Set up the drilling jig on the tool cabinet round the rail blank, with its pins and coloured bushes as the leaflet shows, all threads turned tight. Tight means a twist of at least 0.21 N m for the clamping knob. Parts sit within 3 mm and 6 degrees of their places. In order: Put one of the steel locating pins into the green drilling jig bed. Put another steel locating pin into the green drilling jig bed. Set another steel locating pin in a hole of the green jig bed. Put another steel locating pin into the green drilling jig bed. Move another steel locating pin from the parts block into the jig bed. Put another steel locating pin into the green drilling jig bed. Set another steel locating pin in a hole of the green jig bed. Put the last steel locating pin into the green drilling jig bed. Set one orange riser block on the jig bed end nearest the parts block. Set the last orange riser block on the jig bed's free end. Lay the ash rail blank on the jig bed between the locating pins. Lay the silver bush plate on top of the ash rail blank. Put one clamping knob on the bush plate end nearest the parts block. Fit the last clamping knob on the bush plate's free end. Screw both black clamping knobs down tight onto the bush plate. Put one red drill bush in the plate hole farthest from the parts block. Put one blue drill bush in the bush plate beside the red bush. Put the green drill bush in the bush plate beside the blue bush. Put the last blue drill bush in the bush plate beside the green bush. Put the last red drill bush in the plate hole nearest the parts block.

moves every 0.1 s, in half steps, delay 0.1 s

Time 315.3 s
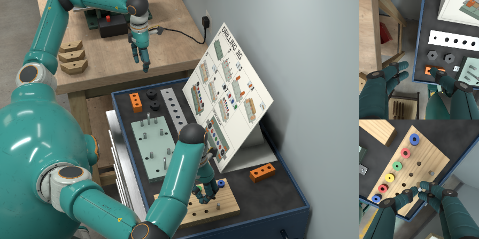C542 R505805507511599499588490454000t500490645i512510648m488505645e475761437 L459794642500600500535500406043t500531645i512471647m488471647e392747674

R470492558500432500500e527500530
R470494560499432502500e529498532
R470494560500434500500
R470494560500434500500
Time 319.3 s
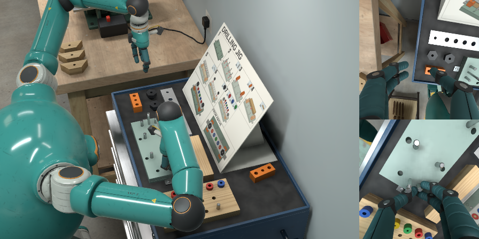C542 R486816543503599510556490582004t500488646i512512648m488507645e495772464 L459794642500600500535500406043t500531645i512471647m488471647e393747674

Rt500496500i500505499m500507501
Ri500503500m500506501
Ri500501500m500505501
hold
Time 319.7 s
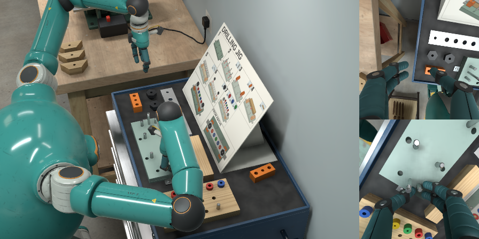C542 R486816543503599510556490582013t500484645i512516647m488513646e495772464 L459794642500600500535500406043t500531645i512471647m488471647e393747674

hold
R500482500
R500464500
R500452500
R501450498500504500500
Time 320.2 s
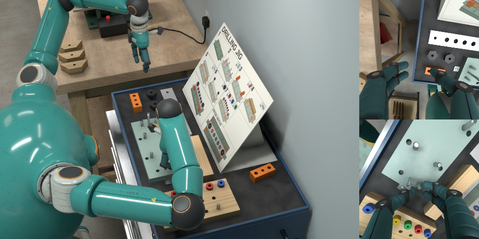C542 R486811543503599510556490582014t500484645i512516647m488515646e495769465 L459794642500600500535500406043t500531645i512471647m488471647e393747674

R509454488500522500500e490470489
R517466475500544500500
R526482463499558502500
R532496457499564502500
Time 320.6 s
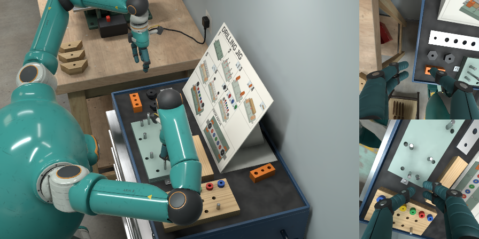C542 R488802540505599509573490568014t500484645i512516647m488515646e492764461 L459794642500600500535500406043t500531645i512471647m488471647e392747674

R535502453500566500500
R535504453500566500500
R535506453500568500500
R535506453500568500500e478490467
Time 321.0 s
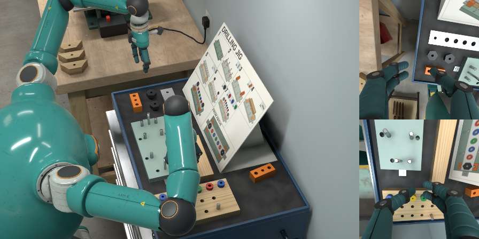C542 R496802530508599506596490525014t500484645i512516647m488515646e487763452 L459794642500600500535500406043t500531645i512471647m488471647e392747674

R535506453500566500500e477490469
R534504455500566500500e480494474
R534504455500568500500e483498477
R535506453500568500500e484498481
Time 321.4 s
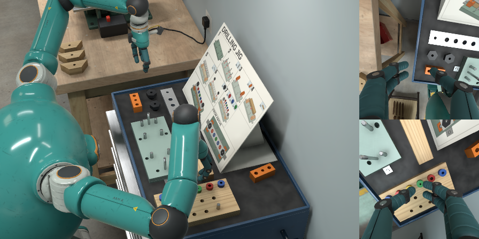C542 R503803521510599502598490481014t500484645i512516647m488515646e484762447 L459794642500600500535500406043t500531645i512471647m488471647e392747674

R535504453500566500500e483496479
R534508455500566500500
R534510455500566500500
R534516457498564499500
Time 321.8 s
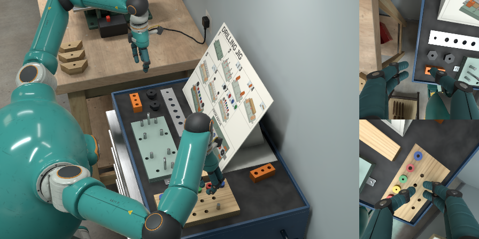C542 R511805510509599496572491431014t500484645i512516647m488515646e480762442 L459794642500600500535500407043t500531645i512471647m488471647e392747674

R525518469498550499500
R512520485500534500500
R506516493500520500500
R503508497500510500500
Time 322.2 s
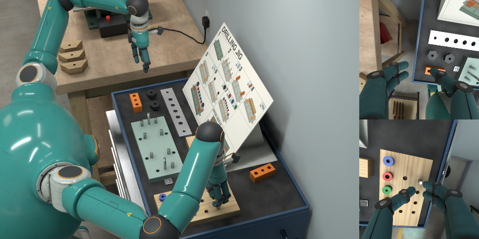C542 R516809504507599493545490411014t500484645i512516647m488515646e479763441 L459794642500600500535500406043t500531645i512471647m488471647e392747674

hold
R500500500
hold
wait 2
R500508500
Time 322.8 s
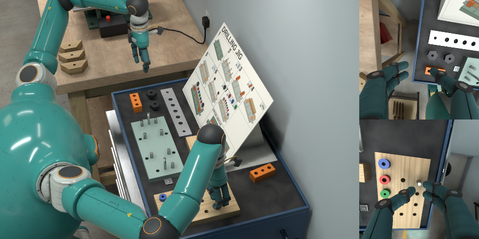C542 R516809503507599493543490410014t500484645i512516647m488515646e479763441 L459794642500600500535500406043t500531645i512471647m488471647e392747674

R502516499
R502522499
R500522500
R500520500
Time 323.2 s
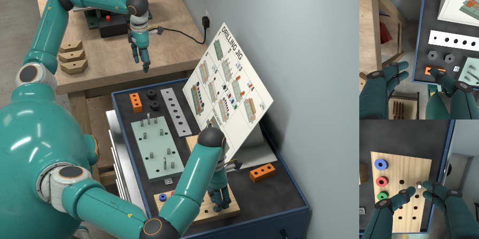C542 R516814503507599493543490410014t500484645i512516647m488515646e479764441 L459794642500600500535500406043t500531645i512471647m488471647e392747674

R500516500
R500510500
hold
Rt500504500i500495500m500496500
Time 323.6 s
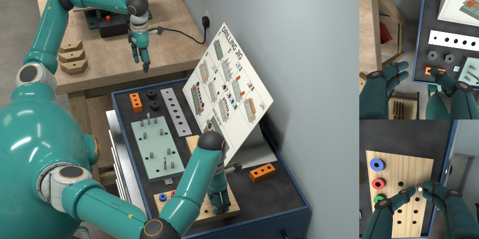C542 R516816503507599493543490410014t500484645i512516647m488515646e479765440 L459794642500600500535500406043t500531645i512471647m488471647e392747674

Rt500505500i500494500m500495500
Rt500505500i500494500
Rt500505500i500494499m500495500
Rt500499500i500499499m500495500
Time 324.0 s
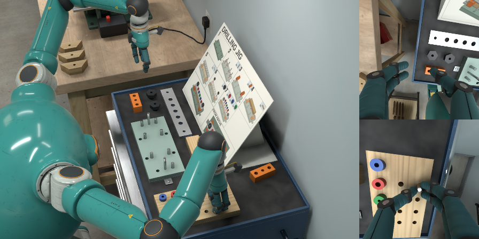C542 R516816503507599493543490410004t500489646i512510647m488510647e479765440 L459794642500600500535500406043t500531645i512471647m488471647e392747674

Rt500499500m500495500
Rt500502499i500497499m500500499
Rt500506498i500494498m500499498
Rt500507498m500499499
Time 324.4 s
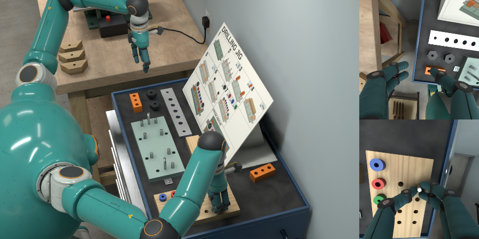C542 R516816503507599493543490410002t500489645i512510647m488506646e479765440 L459794642500600500535500406043t500531645i512471647m488471647e392747674

Ri500494498
hold
hold
R500484500
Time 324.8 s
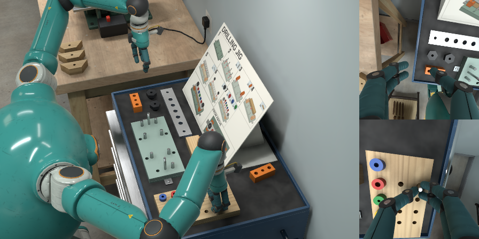C542 R516816503507599493543490410000t500491645i512511647m488505645e479765440 L459794642500600500535500406043t500531645i512471647m488471647e392747674

R500468500
R495458503
R489458510500502500500
R468464529500504500500
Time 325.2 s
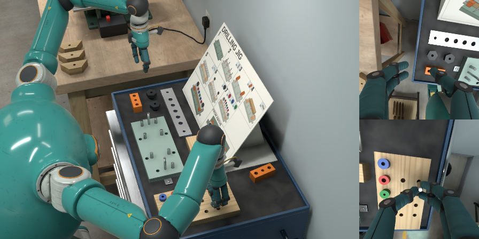C542 R515808504507599493543490410000t500491645i512511647m488505645e479763441 L459794642500600500535500406043t500531645i512471647m488471647e392747674

R444474547500506500500e514486524
R428484560500508500500e520484534
R423490567500510500500
R420494568500510500500
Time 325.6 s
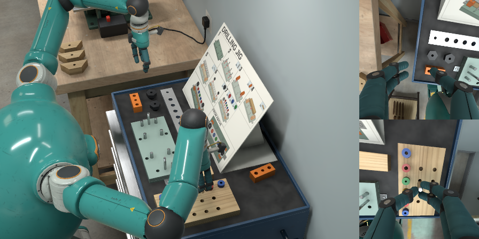C542 R501804516508599492537490408000t500491645i512511647m488505645e484760448 L459794642500600500535500406043t500531645i512471647m488471647e393747674

R420494568499508502500
R420494568499508502500
R420492568501508502500e529478570
R423496567501510502500
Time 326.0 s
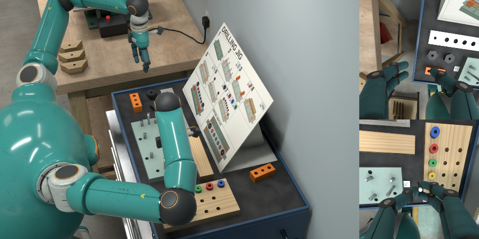C542 R484802531507599491532490406000t500491645i512511647m488505645e491757462 L459794642500600500535500406043t500531645i512471647m488471647e393747674

R428502560502508501500
R450518543500506500500
R471530525499504502500
R487532511
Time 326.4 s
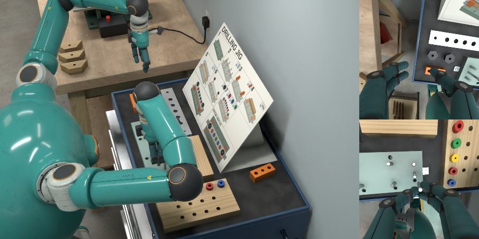C542 R472805540507599491527489404000t500491645i512511647m488505645e495756476 L459794642500600500535500406043t500531645i512471647m488471647e393747674

R497528503
R500520500
R500512500
hold
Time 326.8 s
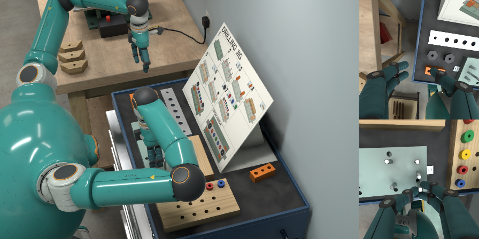C542 R472810541506599491527490404000t500491645i512511647m488505645e495758476 L459794642500600500535500406043t500531645i512471647m488471647e392747674

Rt500503499i500492497
hold
hold
hold
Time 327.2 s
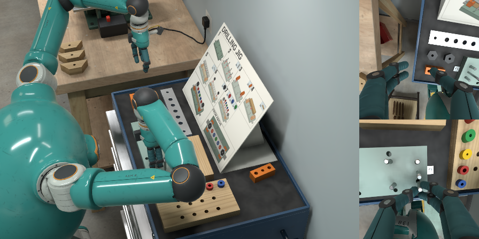C542 R472810541506599491527490404000t500491645i512510647m488505645e495759476 L459794642500600500535500406043t500531645i512471647m488471647e392747674

R502502501
R504506501
R505508503
R503510503
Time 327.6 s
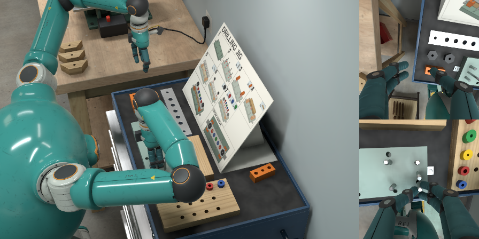C542 R472811541506599491527490404000t500491645i512510647m488505645e496759476 L459794642500600500535500406043t500531645i512471647m488471647e392747674

R502510501
R500510500
R500510500
R500512500
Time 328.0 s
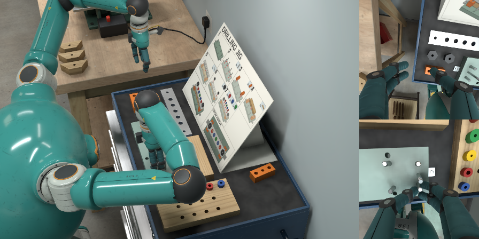C542 R472813541506599491527490404000t500491645i512510647m488505645e496761476 L459794642500600500535500406043t500531645i512471647m488471647e392747674

R500512500
R500512500
R500510500
hold
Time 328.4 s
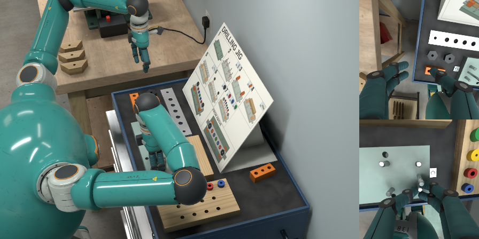C542 R472816541506599491527490404000t500491645i512510647m488505645e496762476 L459794642500600500535500406043t500531645i512471647m488471647e392747674

hold
Ri500495498
Rt500501500i500498500
Rt500499500i500501500m500501500
Rt500498500i500502500m500503500
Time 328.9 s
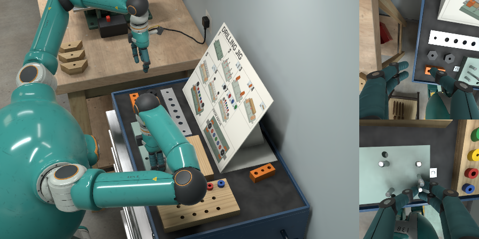C542 R472816541506599491527490404001t500490646i512511647m488505645e496762476 L459794642500600500535500406043t500531645i512471647m488471647e392747674

Rt500496500i500503500m500504500
Rt500496500i500504500m500505500
Rt500496500m500506501
Rt500497500i500502499m500506501
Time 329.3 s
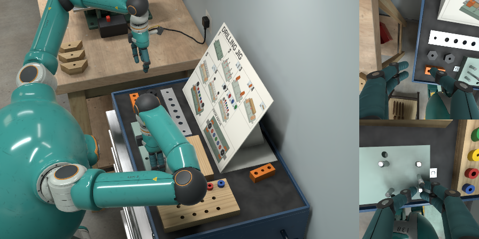C542 R472816541506599491527490404008t500486646i512514647m488509645e496762476 L459794642500600500535500406043t500531645i512471647m488471647e392747674

Rt500497500
hold
Rt500498500
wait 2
R500482500t500501500
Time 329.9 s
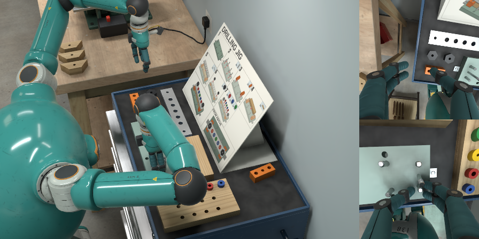C542 R472816541506599491527490404015t500483645i512515646m488514646e496762476 L459794642500600500535500406043t500531645i512471647m488471647e392747674

R500464500500502500500t500496500i500505500m500505500
R505446497502512501500t500488500i500513500m500514500
R519438492501522504500t500480500i500521500m500521500
R549444480500532506500t500475500i500525500m500526500e483476462
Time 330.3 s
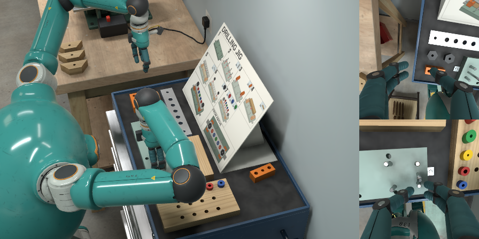C542 R473807541505600492522491403030t500476646i512523647m488522646e495757474 L459794642500600500535500406043t500531645i512471647m488471647e392747674

R578460469502542509500t500476500i500524500m500524500
R595474461504546509500
R602484458504546507500
R603490461505546505500
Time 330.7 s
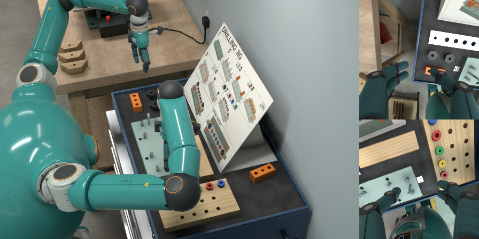C542 R487799535497600493496493400079t500451646i512547647m488547647e492756466 L459794642500600500535500406043t500531645i512471647m488471647e392747674

R603490463505546505500
R605488472505546505500m500501500
R606488482505546505500
R607490495507546506500e511496528
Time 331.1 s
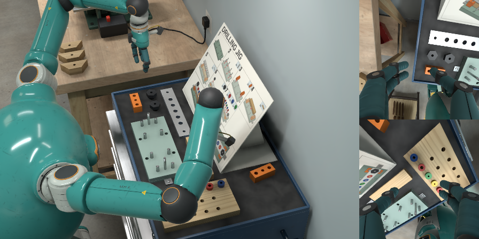C542 R510797528490600499462495408084t500448646i512550647m488550647e490759460 L459794642500600500535500406043t500531645i512471647m488471647e392747674

R608490508507546504500e516494543
R605488524508546502500e521498561
R601490535508546502500
R595492541508544502500
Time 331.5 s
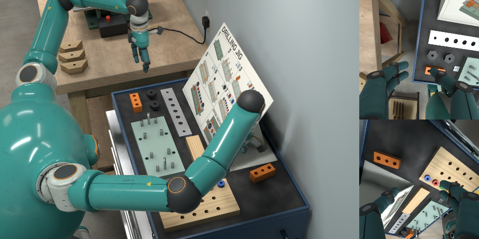C542 R535794530487599509430497429085t500448646i512550647m488550647e495759474 L459794642500600500535500406043t500531645i512471647m488471647e393747674

R588494544506542500500
R567510536504534499500
R543526526504524499500
R521544514502512499500
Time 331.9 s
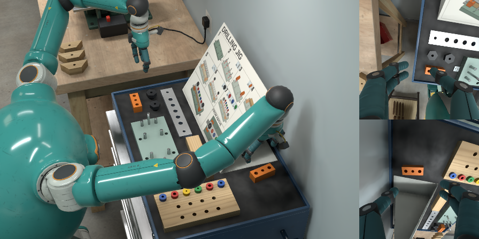C542 R552795538489598517413499451085t500448646i512550647m488550647e498760490 L459794642500600500535500406043t500531645i512471647m488471647e392747674

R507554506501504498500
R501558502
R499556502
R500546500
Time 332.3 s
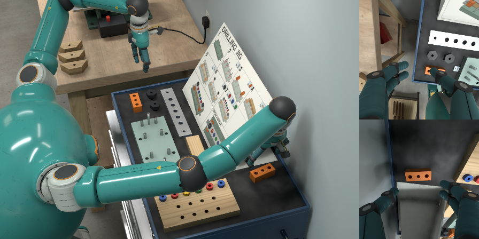C542 R554805539490598518411500454085t500448646i512550647m488550647e498764487 L459794642500600500535500406043t500531645i512471647m488471647e392747674

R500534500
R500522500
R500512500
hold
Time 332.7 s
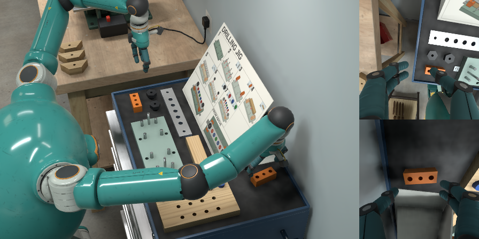C542 R554813539490598518411500454085t500448646i512550647m488550647e499768485 L459794642500600500535500406043t500531645i512471647m488471647e392747674

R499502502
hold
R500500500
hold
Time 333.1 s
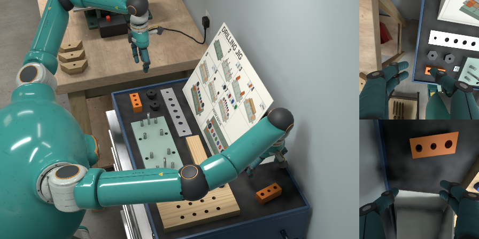C542 R554814539490598518411500454085t500448646i512550647m488550647e499768485 L459794642500600500535500406043t500531645i512471647m488471647e392747674

hold
R500482500
R500464500
R499450502
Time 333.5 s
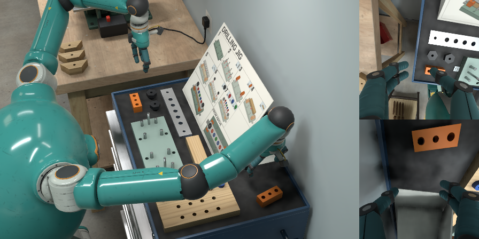C542 R554811539491598518411500454085t500448646i512550647m488550647e499768485 L459794642500600500535500406043t500531645i512471647m488471647e392747674

R500444500
R498442499
R499446498
R501462490499500498500
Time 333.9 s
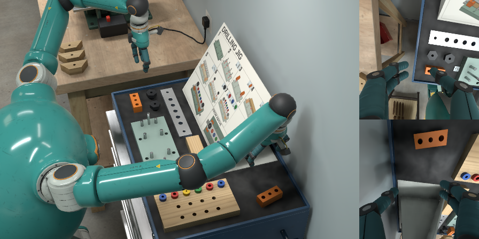C542 R554798539491598518411500454085t500448646i512550647m488550647e498761490 L459794642500600500535500406043t500531645i512471647m488471647e392747674

R504486476495498497500
R507518456489496495500
R507546442484494492500
R507564434482494491500
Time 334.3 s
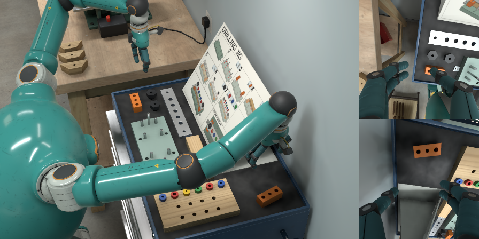C542 R555800530494599511412500452085t500448646i512550647m488550647e497761484 L459794642500600500535500406043t500531645i512471647m488471647e392747674

R506568437482494491500
R504554460487494493500
R503536482493496496500
R502520494497498497500
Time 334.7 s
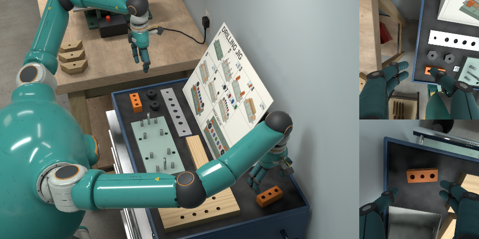C542 R556811521499600501414500448085t500448646i512550647m488550647e497765476 L459794642500600500535500406043t500531645i512471647m488471647e392747674

R501510498
hold
R500502500
hold
hold
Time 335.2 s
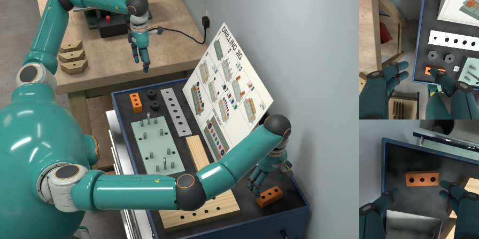C542 R556814520500600500415500448085t500448646i512550647m488550647e497766475 L459794642500600500535500406043t500531645i512471647m488471647e392747674

hold
R501496488
R502492478
R501498480500502500500
R502506486
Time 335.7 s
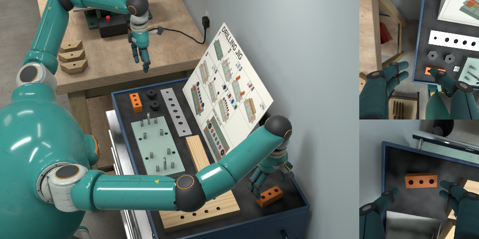C542 R556813518500600500415500448085t500448646i512550647m488550647e497766473 L459794642500600500535500406043t500531645i512471647m488471647e392747674

R500508492
hold
hold
hold
